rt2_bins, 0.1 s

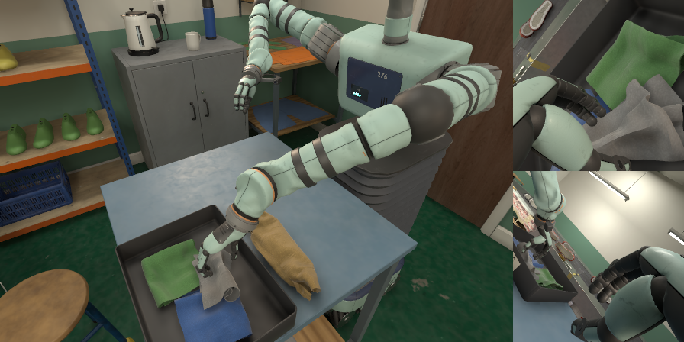R 438 -192 204, 47 36 -81, 63 50 59, 30, tips 13 18 104, 17 61 105, 3 61 105. L 697 161 56, -3 0 -100, -100 0 3, 47, tips 13 -10 104, 18 -69 106, 3 -69 105. Base. Camera 821 516 576, -41 -68 -60, -85 52 -1

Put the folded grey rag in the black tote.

0 128 128 128 128 128 128 161 128 128 128 128 128 128 128 128 128 128 128 131 128 128 128 108 128 128 128 128 128 128 128 128 128 128 128 128
